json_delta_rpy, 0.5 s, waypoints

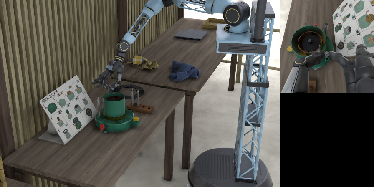R 839 229 216, 23 58 -78, 94 -34 3, 7, tips 0 -18 175, 30 102 174, 0 13 177, -30 96 176. Base. Camera 246 2767 1420, 14 -89 -43, -99 -15 0

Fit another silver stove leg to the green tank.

{"arm": {"position": {"x": 2.4, "y": -11.0, "z": -6.1}, "rotation": {"roll": 0.5, "pitch": 0.6, "yaw": 0.0}, "grip": 0.00, "thumb": {"thumb_x": 0.0, "thumb_y": 21.0, "thumb_z": -9.8}, "index": {"index_x": 0.0, "index_y": 7.4, "index_z": -5.1}, "middle": {"middle_x": 0.0, "middle_y": -32.6, "middle_z": -18.1}, "ring": {"ring_x": 0.0, "ring_y": -0.3, "ring_z": 0.1}}, "base": {"forward": -0.1, "left": 0.0, "turn_left": 0.0}}
